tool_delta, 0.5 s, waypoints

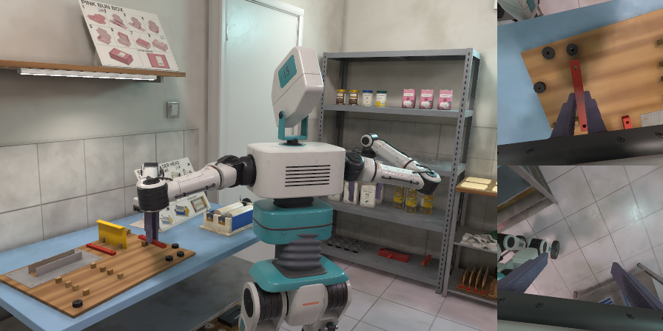R 534 463 1733, 0 100 0, 95 0 32, 128. L -346 562 1421, 0 100 0, -63 0 -78, 17. Base. Camera 635, 1 19 98, 100 -3 0

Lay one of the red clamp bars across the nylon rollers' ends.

R500500500 L489307462500500498483 B500500500
